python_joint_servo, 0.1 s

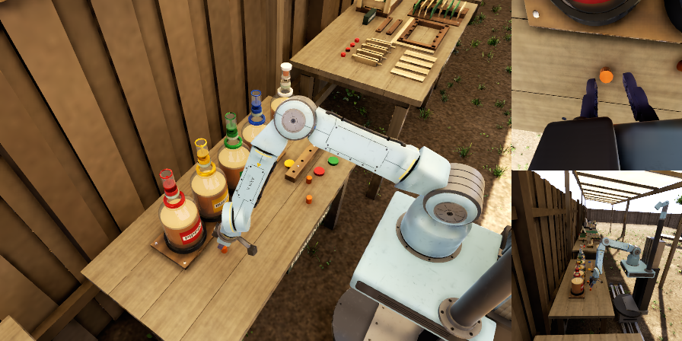R joints -6 71 31 97 86 -33 -78, 584 261 62, 32 10 -94, 31 -95 0, 35. Torso joints 591. Base. Camera 146 667 1050, 39 -55 -74, -83 -56 -3
arm.servo_j([-0.111, 1.233, 0.546, 1.689, 1.495, -0.575, -1.362])
arm.gripper.move(0.035)
torso.move(0.591)
base.move(0.000, 0.000, 0.000)

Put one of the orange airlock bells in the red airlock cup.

arm.servo_j([-0.117, 1.264, 0.537, 1.670, 1.458, -0.571, -1.336])
